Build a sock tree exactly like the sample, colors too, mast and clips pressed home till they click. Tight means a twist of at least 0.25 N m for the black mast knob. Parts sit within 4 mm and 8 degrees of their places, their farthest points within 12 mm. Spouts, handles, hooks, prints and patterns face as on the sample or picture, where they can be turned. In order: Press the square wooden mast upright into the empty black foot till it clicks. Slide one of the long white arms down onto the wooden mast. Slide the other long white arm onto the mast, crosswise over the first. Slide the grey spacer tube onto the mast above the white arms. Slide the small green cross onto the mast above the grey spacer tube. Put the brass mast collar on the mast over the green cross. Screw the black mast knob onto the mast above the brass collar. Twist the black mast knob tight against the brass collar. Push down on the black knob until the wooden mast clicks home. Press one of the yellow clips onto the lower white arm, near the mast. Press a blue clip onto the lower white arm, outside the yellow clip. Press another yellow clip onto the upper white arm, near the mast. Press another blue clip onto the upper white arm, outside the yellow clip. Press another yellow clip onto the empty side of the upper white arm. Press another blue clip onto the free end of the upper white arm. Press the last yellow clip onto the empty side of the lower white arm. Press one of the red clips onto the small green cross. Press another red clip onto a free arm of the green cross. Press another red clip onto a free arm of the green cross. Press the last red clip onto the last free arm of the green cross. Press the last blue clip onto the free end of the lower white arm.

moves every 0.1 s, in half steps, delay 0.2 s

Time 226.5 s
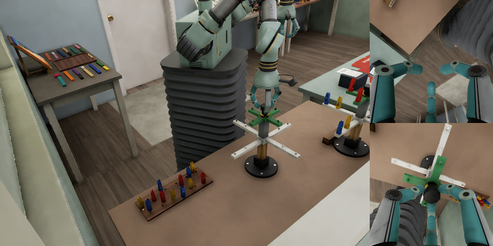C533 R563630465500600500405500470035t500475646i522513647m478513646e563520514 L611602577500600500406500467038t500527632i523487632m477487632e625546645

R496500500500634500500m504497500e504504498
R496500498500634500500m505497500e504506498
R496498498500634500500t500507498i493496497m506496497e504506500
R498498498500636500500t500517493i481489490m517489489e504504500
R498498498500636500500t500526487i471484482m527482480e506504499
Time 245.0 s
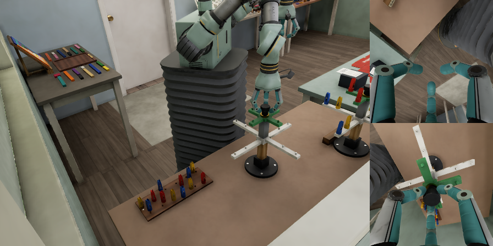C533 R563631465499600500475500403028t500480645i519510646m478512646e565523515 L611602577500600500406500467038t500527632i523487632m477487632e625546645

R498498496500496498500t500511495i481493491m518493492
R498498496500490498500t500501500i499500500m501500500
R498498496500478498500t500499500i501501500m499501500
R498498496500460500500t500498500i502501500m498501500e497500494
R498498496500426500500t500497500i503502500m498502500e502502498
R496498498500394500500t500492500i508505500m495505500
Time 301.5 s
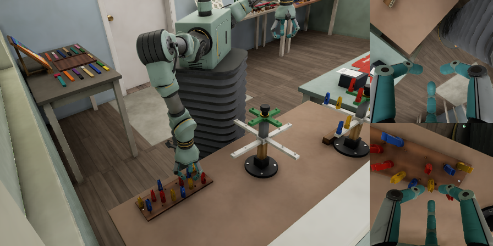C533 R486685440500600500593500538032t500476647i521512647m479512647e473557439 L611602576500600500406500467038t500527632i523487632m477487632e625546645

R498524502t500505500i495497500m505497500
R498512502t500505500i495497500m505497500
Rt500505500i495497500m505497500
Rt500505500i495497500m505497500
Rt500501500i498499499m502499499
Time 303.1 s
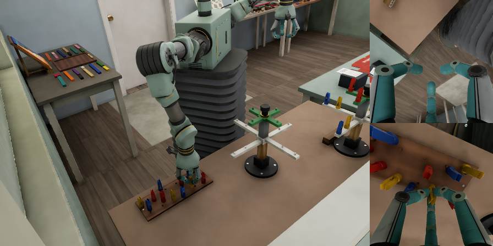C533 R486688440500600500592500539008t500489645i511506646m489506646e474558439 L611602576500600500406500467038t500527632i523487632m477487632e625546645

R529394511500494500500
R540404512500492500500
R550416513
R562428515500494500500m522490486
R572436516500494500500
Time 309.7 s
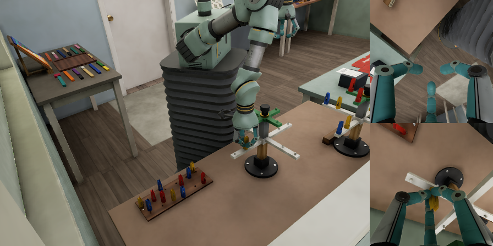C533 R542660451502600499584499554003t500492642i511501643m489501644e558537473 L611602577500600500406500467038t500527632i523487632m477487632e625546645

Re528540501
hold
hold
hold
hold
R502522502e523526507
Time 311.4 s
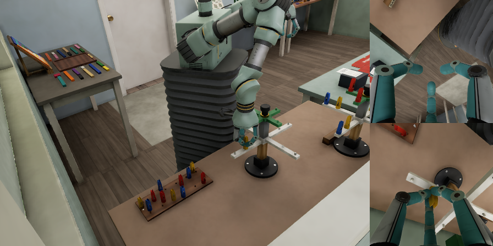C533 R542659451501600500584499554004t500492644i511501645m489500645e565540480 L611602576500600500406500467038t500527632i523487632m477487632e625546645

R501484506t500503498i495498497m506498497e514504519
Rt500499500i501500500m499500500e518506520
R500482504t500498500i502502500m498501500e517506522
R496474502t500497500i503503500m498503500e517504526
R492464499t500497500i503503500m497503500e516498530
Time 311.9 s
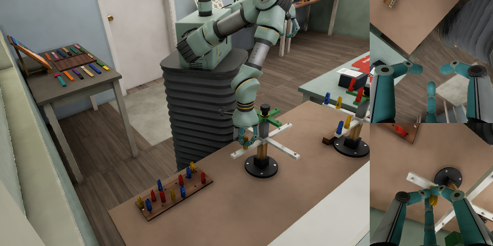C533 R542657451501600500584499554008t500490644i512500645m487500646e567541482 L611602576500600500406500467038t500527632i523487632m477487632e625546645

R483454496500498500500t500486501i510508501m489510500
R473452491500496500500t500487502i509509502m490511501
R454466485500494500500i507508502m493509501
R435486479500492500500t500496501i504505501m498505501
R414510473500488500500
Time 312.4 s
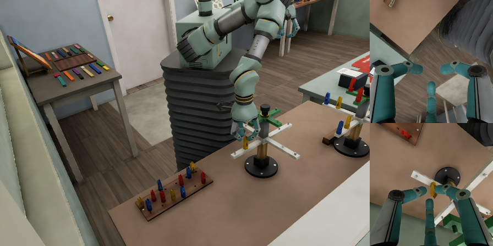C533 R540649450501600500584499555032t500476646i521509646m477510646e566536485 L611602577500600500406500467038t500527632i523487632m477487632e625546645

R400530469500486500500i501502500
R390546466500484502500t500499500e425528388
R385556465500484502500
R385562465500484502500
R386566467498484502500
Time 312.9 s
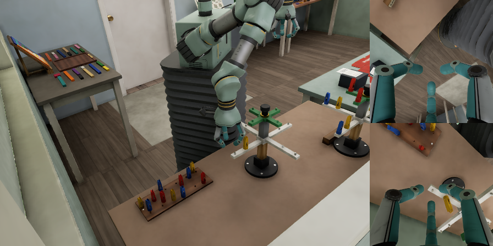C533 R523652445502600500579499561037t500474646i523513647m476513647e555537470 L611602576500600500406500467038t500527632i523487632m477487632e625546645

R386566469498482502500
R388566468498482502500e412568419
R388566468498482500500e403568426
R392564470498484500500e402568437
R403556475498486500500
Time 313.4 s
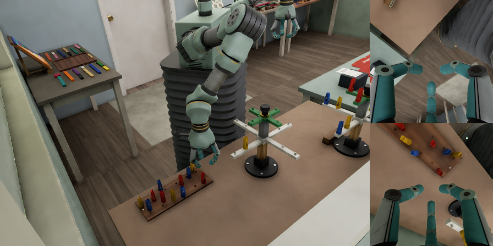C533 R499667437500600500570500571038t500473646i523513647m476513647e536550447 L611602576500600500406500467038t500527632i523487632m477487632e625546645

R421548479500488500500
R448538486500490500500
R471530493
R488516499
hold
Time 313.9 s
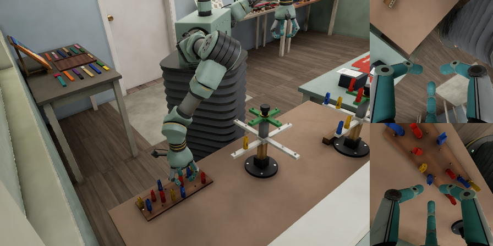C533 R479680430501600501562499578038t500473646i523513647m476513647e517564436 L611602576500600500406500467038t500527632i523487632m477487632e625546645

hold
hold
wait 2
R500496502
R502496504
hold
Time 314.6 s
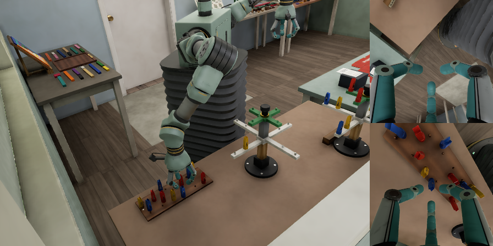C533 R478682430500600500562500579038t500473646i523513647m476513647e517565435 L611602576500600500406500467038t500527632i523487632m477487632e625546645

hold
hold
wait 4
R498516502498496500500t500504500i496498500m505497500
R498536502498494502500
R496550502t500504500i496498500m505497500
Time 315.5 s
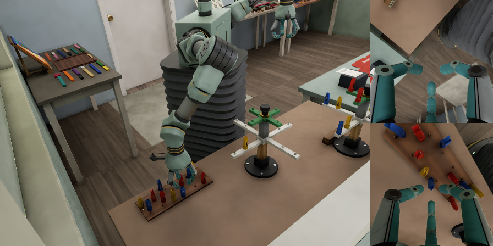C533 R478682430500600500562500579038t500473646i523513647m477513647e517565435 L611602576500600500406500467038t500527632i523487632m477487632e625546645

R498550502t500504500i496497500m505497500
R498540502t500504500i496497500m505497500e489532493
R498526502t500504500i496497500m505497500
R498512502t500504500i495498500m505497500
Rt500504500i495498500m505497500
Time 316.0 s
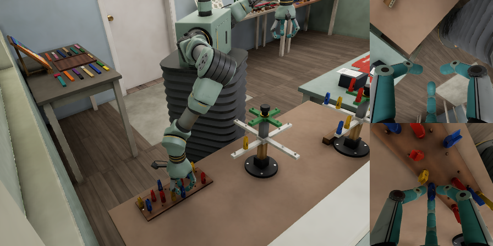C533 R478692430499600500560500580022t500480646i517510647m484509647e515573434 L611602576500600500406500467038t500527632i523487632m477487632e625546645

Rt500504500i495498500m505497499
Rt500504500i495497499m506497499
Rt500505500i500500499m501500499
Rt500505497i491495495m509495495
Rt500511494i483491490m517491489
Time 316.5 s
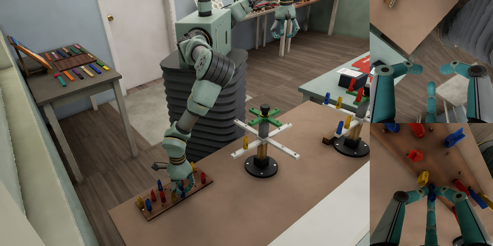C533 R478693430499600500560501580012t500485647i513507647m488506648e514574433 L611602576500600500406500467038t500527632i523487632m477487632e625546645

Ri482490490
hold
Rm515494491
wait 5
Ri483492490m516495491
hold
hold
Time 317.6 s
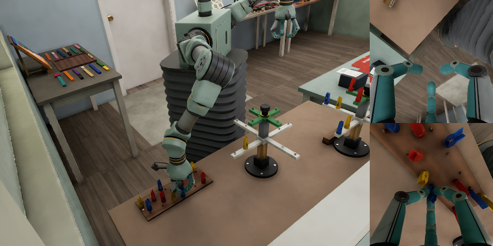C533 R478693430499600500560501580008t500488645i512506646m490504646e514574433 L611602576500600500406500467038t500527632i523487632m477487632e625546645

R502478504
R511458507
R538438512500504498500
R565426519500508500500i483493490m516496492
R587420526500510500500e583422541
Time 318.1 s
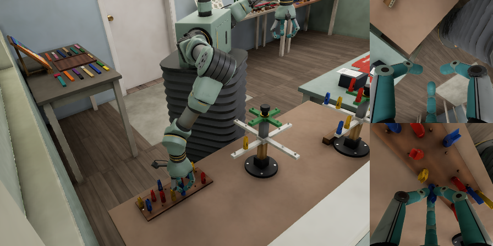C533 R479689430499600500560501580008t500488645i512506646m490504646e515572434 L611602576500600500406500467038t500527632i523487632m477487632e625546645

R600416531500512500500
R606416532500512500500
R608418532500512500500
R608418532500512500500t500509495i481492489m517495490
R608418532502512500500t500508495i482492490m516495491e583420593
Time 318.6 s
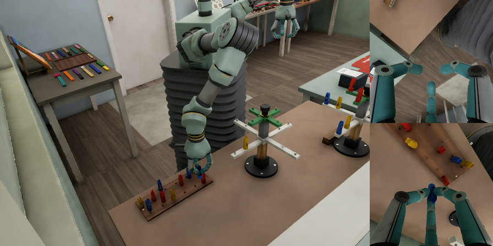C533 R501671436499600499567501575008t500488645i512507646m490505646e536552446 L611602576500600500406500467038t500527632i523487632m477487632e625546645

R608420532502512500500t500508496e578426600
R604424531500510500500m516496491e576436606
R594434528500510498500e574456602
R577450524500508498500e562474588
R550478516e542494552
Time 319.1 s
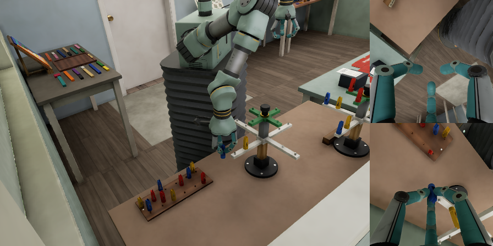C533 R522656442499600499572501569008t500488645i512507646m490505646e550539463 L611602576500600500406500467038t500527632i523487632m477487632e625546645

R525502507502504500500e524508517
R506512501e510514497
Re506510495
hold
Rt500507496i481492489
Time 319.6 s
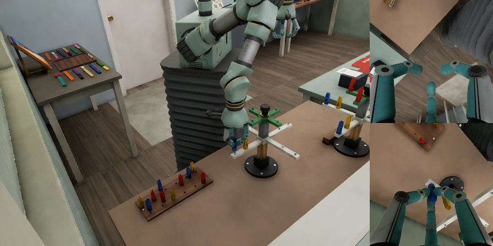C533 R531653445499600500575500567008t500488645i512507646m490505646e558536474 L611602576500600500406500467038t500527632i523487632m477487632e625546645

hold
hold
hold
hold
hold
hold
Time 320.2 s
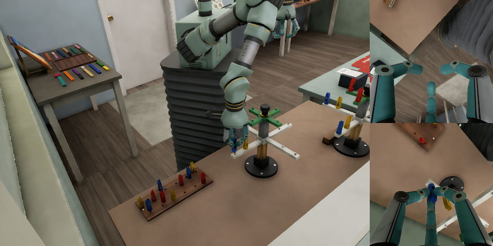C533 R531653445499600500575500567008t500488645i512507646m490505646e558536474 L611602576500600500406500467038t500527632i523487632m477487632e625546645

hold
hold
R498500500
Rt501507497i480492488m517497491
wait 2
R496498500502502498500
R496500498504504496500
R496500496505508493500
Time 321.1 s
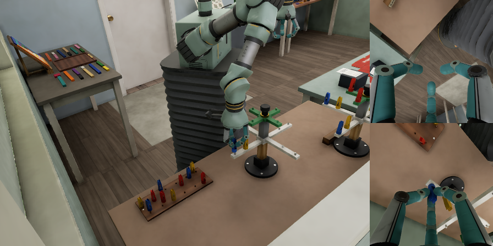C533 R531653445500600500575500567008t500488645i512507646m490505646e558537474 L611602576500600500406500467038t500527632i523487632m477487632e625546645

R497502494507508493500
R498502496
R498504498
R498504500
R498506502
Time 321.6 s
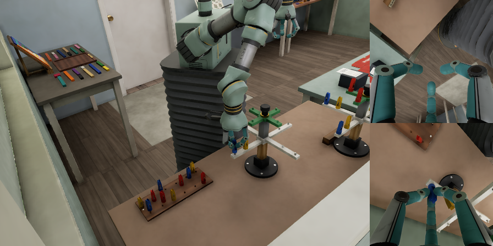C533 R531654444503600504577495563008t500488645i512507646m490505646e555537470 L611602576500600500406500467038t500527632i523487632m477487632e625546645

R498506502t501506497i479492487
R498506502
hold
hold
hold
